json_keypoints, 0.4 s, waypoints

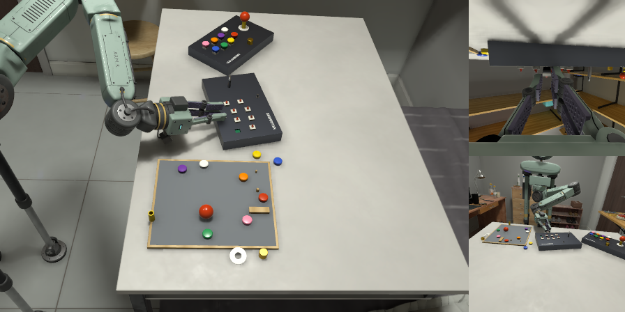R 742 50 60, 90 32 -29, -34 94 0, 15. Camera 649 -707 789, 13 64 -76, 99 -11 7
{"arm": {"points": [633.7, 11.1, 94.2, 747.8, 33.3, 59.7, 735.9, 66.5, 59.6]}}

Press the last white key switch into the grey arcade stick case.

{"arm": {"points": [633.9, 11.0, 94.4, 749.9, 27.9, 59.6, 734.1, 71.7, 59.5]}}
